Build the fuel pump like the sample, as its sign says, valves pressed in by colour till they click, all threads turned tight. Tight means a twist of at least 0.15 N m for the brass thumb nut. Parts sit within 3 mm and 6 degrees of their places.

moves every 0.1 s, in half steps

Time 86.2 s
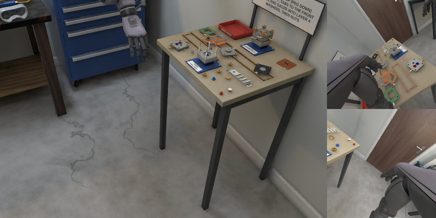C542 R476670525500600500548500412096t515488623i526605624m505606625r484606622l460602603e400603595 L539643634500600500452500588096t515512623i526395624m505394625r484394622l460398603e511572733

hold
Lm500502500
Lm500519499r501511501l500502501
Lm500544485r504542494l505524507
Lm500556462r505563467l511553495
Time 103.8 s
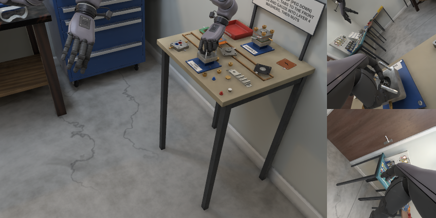C542 R432638453457587476533490406096t515488623i526605624m505606625r484606622l460602603e368611517 L552690552506598481574508567002t516465607i522440611m505455562r488457556l472460551e508618618

hold
L500500502
L500498500500500502500
L500496500495500506500
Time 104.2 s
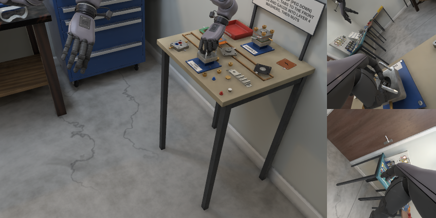C542 R432638453457587476533490406096t515488623i526605624m505606625r484606622l460602603e368611517 L552690552505598482574508567003t516466608i522442611m505455562r488457556l472460551e508618618

L502494500489500513500t502492497i499511493
L502494502487500517500t502493497i499509494l500500499
L502496502487500515500t501495498i499506496
L500498502493500511500
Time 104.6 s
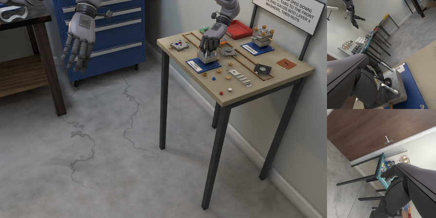C542 R432638453457587476533490406096t515488623i526605624m505606625r484606622l460602603e368611517 L552689552496596473573521565003t517468610i522443609m505455562r488457556l472460551e513616620

Lt501494497i500505497m500500501l500500501
hold
hold
L500500498503500494500
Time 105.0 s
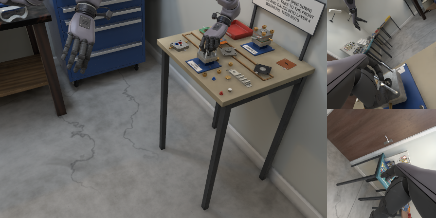C542 R432638453457587476533490406096t515488623i526605624m505606625r484606622l460602603e368611517 L552689552494596473572523565003t516468610i522443609m505455563r488457556l472460551e514616620

L502500496507500491500
L502502498505500494500
hold
hold
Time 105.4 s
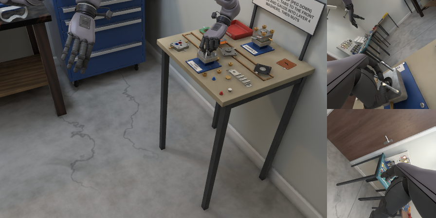C542 R432638453457587476533490406096t515488623i526605624m505606625r484606622l460602603e368611517 L552689552498597476573518566003t516468610i522443609m505455563r488457556l472460552e512617619

L498502502
hold
L498502500
L500502498
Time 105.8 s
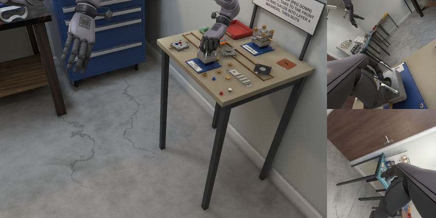C542 R432638453457587476533490406096t515488623i526605624m505606625r484606622l460602603e368611517 L552689552498597476573518566003t516468610i522443609m505455563r488457556l472460552e512617619

L500502496i500504498
L502502498
L504502500
hold
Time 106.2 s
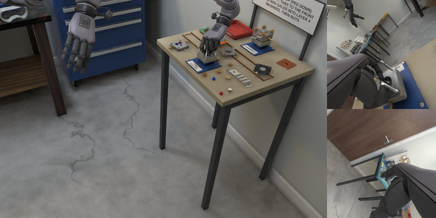C542 R432638453457587476533490406096t515488623i526605624m505606625r484606622l460602603e368611517 L552690552498597476573518566003t516468610i522443609m505455563r488457556l472460552e512617619

L502500502
L500500504
L498502504
L496502500t500493496
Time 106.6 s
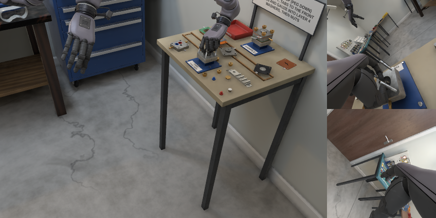C542 R432638453457587476533490406096t515488623i526605624m505606625r484606622l460602603e368611517 L552690552498597476573518566003t516468609i522443609m505455563r488457556l472460552e512617619

hold
L500500498
L502502498
L500502498
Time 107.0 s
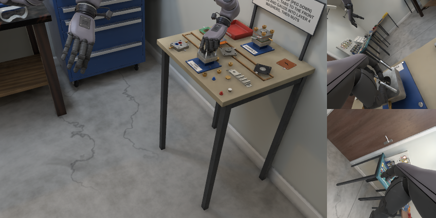C542 R432638453457587476533490406096t515488623i526605624m505606625r484606622l460602603e368611517 L552690552498597476573518566003t516467608i522442610m505455563r488457556l472460552e512617618

L498502498
L498504498
L498504498
hold
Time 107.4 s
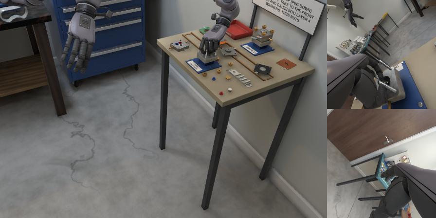C542 R432638453457587476533490406096t515488623i526605624m505606625r484606622l460602603e368611517 L552691552498597476573518566003t515467608i522442610m505455563r488457556l472460552e512617618

Lt501494498
Lt501493498i499507497
Lt502492497i500508496
Lt501494498i499506497
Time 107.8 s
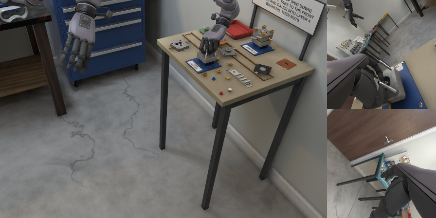C542 R432638453457587476533490406096t515488623i526605624m505606625r484606622l460602603e368611517 L552691552498597476573518566003t515467609i522443610m505455563r488457556l472460552e512617618

Lt501498499i500502499
Lt500500499i500499500
Lt500501500
Li500498500
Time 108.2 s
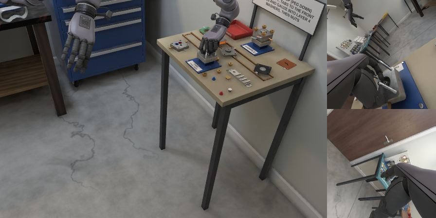C542 R432638453457587476533490406096t515488623i526605624m505606625r484606622l460602603e368611517 L552691551498597476573518566004t515467608i522442610m505455563r488457556l472460552e512617618

L500500500t500502500i500496500m500500502r500501501l500501501
Lt500503500i500496500m500501505r500501505l500501504
Lt500502500m500501507r500503507l501502506
Lm500501507r500502506
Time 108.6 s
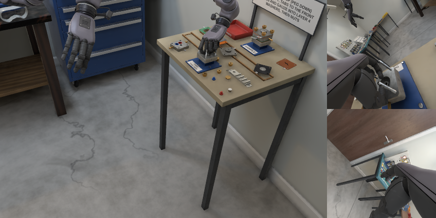C542 R432638453457587476533490406096t515488623i526605624m505606625r484606622l460602603e368611517 L552691552498597476573518566007t515469608i522438610m505457569r489459562l473461556e512617618

Lm500500506r500501504
hold
Lm500499503
L500498496m500498503
L500490496
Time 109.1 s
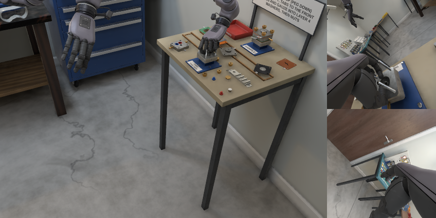C542 R432639453457587476533490406096t515488623i526605624m505606625r484606622l460602603e368611517 L552691552498597476573518566007t515470608i522438610m505457573r489460564l473462558e512617618

L500478496
L500468496
L502468496m500499500
L502480500m500500499
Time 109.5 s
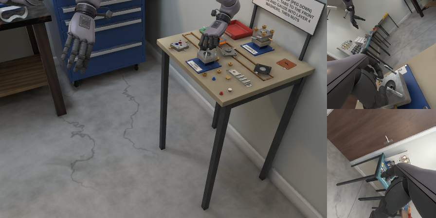C542 R432638453457587476533490406096t515488623i526605624m505606625r484606622l460602603e368611517 L551685551498597476573518566008t515470608i522438610m505456575r489460564l473462558e511617621

Lr500500501l500500501
hold
Lm500501500r500500501l500501502
L500498498t500501500i500498500r500500501
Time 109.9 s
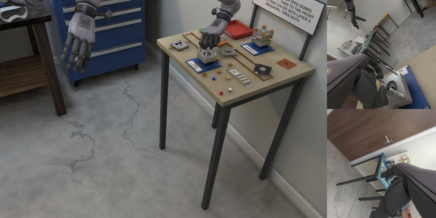C542 R432638453457587476533490406096t515488623i526605624m505606625r484606622l460602603e368611517 L551684551498597476573518566008t515470608i522438610m505456574r489460565l473462559e511616621

L502486498t500505500i500495500
L504474496500498498500t500506500i500493500
L515462485502488498500
L527458466504478498500
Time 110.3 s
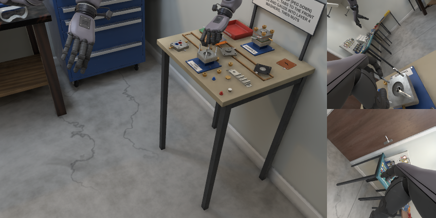C542 R432639453457587476533490406096t515488623i526605624m505606625r484606622l460602603e368611517 L554678549500597477569517570017t515475608i523431610m505457574r489460566l473463560e511616623

L549468442504464496500
L564486422505450494500
L569498414507446493500
L567506416507446493500
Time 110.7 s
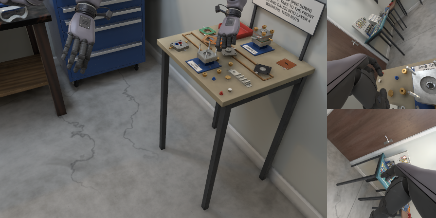C542 R432638453456587476533490406096t515488623i526605624m505606625r484606622l460602603e368611517 L567676534510598483542511590017t515476608i523431610m505457574r489460566l473463560e512617612

L562522425505452494500
L549540442505462494500
L533556459506474496500
L522566474504484498500
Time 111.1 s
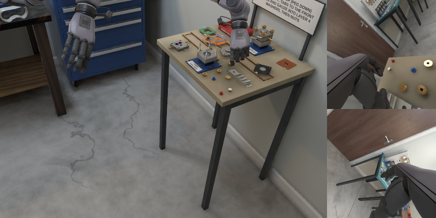C542 R432638453457587476533490406096t515488623i526605624m505606625r484606622l460602603e368611517 L577685523516598490519506598017t515476608i523431610m505457574r489460566l473463560e513616596

L511560489502492498500
L504542498
L498524500
hold
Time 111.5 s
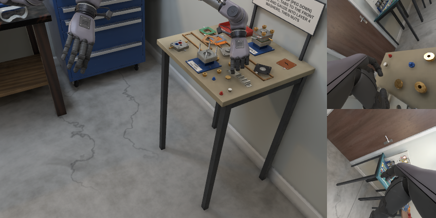C542 R432638453457587476533490406096t515488623i526605624m505606625r484606622l460602603e368611517 L578692522517598491517506598017t515476608i523431610m505457574r489460566l473463560e516614591

hold
L500500500
L500502500
L494512500
L486524503
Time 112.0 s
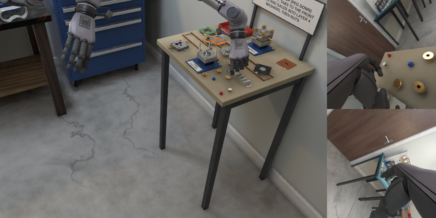C542 R432638453457587476533490406096t515488623i526605624m505606625r484606622l460602603e368611517 L578693522517598491517506598017t515476608i523431610m505457574r489460566l473463560e516614591

L478538504
L476546504500498500500
L486538501
L496524500
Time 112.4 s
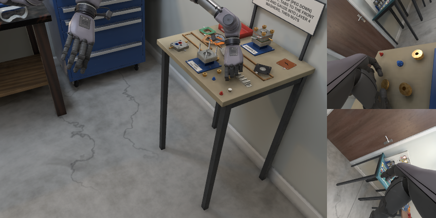C542 R432638453456587476533490406096t515488623i526605624m505606625r484606622l460602603e368611517 L573702523517598491516506599017t515476608i523431610m505457574r489460566l473463560e515614589

L500510500
hold
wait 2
L502500500t500498500i500502500
Lt500495500i499506500
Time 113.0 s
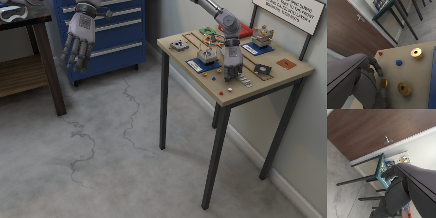C542 R432638453457587476533490406096t515488623i526605624m505606625r484606622l460602603e368611517 L573703523517598491516506599017t515476608i523431610m505457574r489460566l473463560e516613588

hold
Li499506500
Li499506499
Li500501499
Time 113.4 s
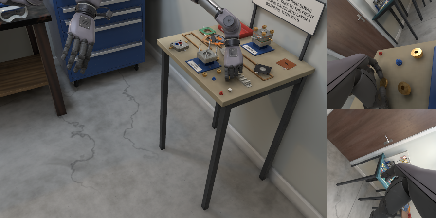C542 R432638453457587476533490406096t515488623i526605624m505606625r484606622l460602603e368611517 L574703523517598491516506599009t515471609i522438610m505457574r489460566l473463560e516613588

Lt501501499i500502498l500500499
Lt501498498i500503498m500500497r500500497l500500498
Ll500500497
Lt500496499i499504499m500500497r500500497
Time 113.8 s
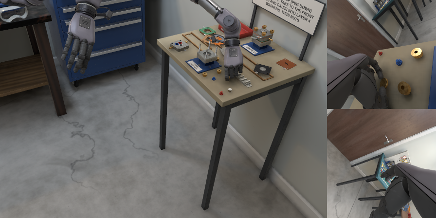C542 R432638453457587476533490406096t515488623i526605624m505606625r484606622l460602603e368611517 L574703523517598491516506599009t516472608i522439609m505457572r489460564l473463558e516613588

Lm500500497r500500497l500500497
Lt500497500i500503500m500500497
Lt501497499m500500497r500500497l500499498
Lm500499498r500499498
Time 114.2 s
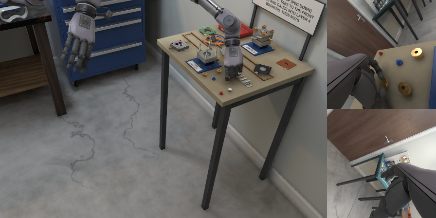C542 R432638453457587476533490406096t515488623i526605624m505606625r484606622l460602603e368611517 L574703523517598491516506599009t515472608i522439610m505457568r489460561l473463555e516613588

Ll500499499
Lt501496499i500504499m500499498r500499499l500499499
L500496500t501495498i500504498m500500498r500499498l500499498
L500486500i500505498m500500497
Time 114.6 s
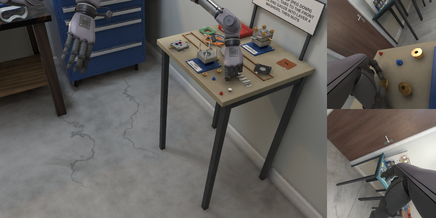C542 R432638453457587476533490406096t515488623i526605624m505606625r484606622l460602603e368611517 L574702523517598491516506599009t515472608i522440610m505456566r488458559l473461554e516613589

L500466500i500504498r500499498l500499498
L500446500t501497499i500503499m500500499
L498426502500502500500m500500501r500500501l500500501
L496408504500504500500i500503498
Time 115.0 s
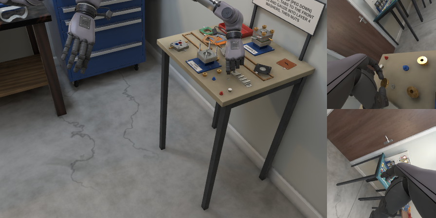C542 R432638453457587476533490406096t515488623i526605624m505606625r484606622l460602603e368611517 L573691523517598491517506598009t515472608i522440610m505456564r488457557l472460552e511616594

L488414519500512500500t501496499i500504498l500500501
L475432538500524500500t501495498i500505497m500500499r500500499l500500499
L457460564500538502500l500499498
L443482581500552502500t501494498i500506497m500499498r500499498
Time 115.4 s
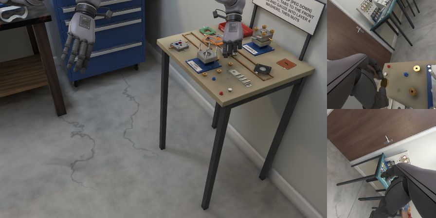C542 R432638453457587476533490406096t515488623i526605624m505606625r484606622l460602603e368611517 L570678528517598489528506596009t515472608i522440610m505456565r488458558l472461552e507618605

L435498592500558502500t501493498
L436502594500560502500t501492497i499507497
L445516581500552502500
L462540555500536502500
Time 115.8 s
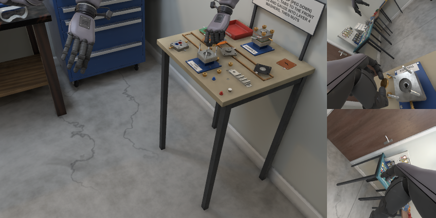C542 R432638453457587476533490406096t515488623i526605624m505606625r484606622l460602603e368611517 L556677547511598484564505577010t515472608i522440610m505455563r488457556l472460551e507618621

L476550528500520502500
L491544511t502494498i500506497
L498528502t502495499i500505498r500501500
Lt501496499i499504498m500501502r500501501l500501501
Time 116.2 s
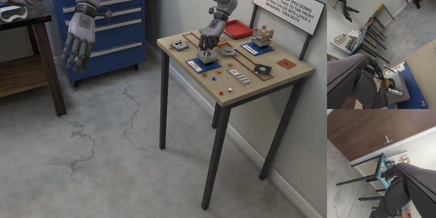C542 R432638453457587476533490406096t515488623i526605624m505606625r484606622l460602603e368611517 L552686552508598483573506568010t515472608i522440610m505455563r488457556l472460551e506618620

L500502500r500501502l500501502
Lm500501503r500501502
Lr500501502
L500504500
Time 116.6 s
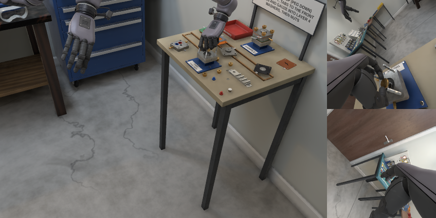C542 R432638453457587476533490406096t515488623i526605624m505606625r484606622l460602603e368611517 L552686552508598483573506568009t515472609i522440610m505456566r488458558l472461553e506618620

L500510498
L500514496
L500516494t501495498
L501514494i499505498r500499499
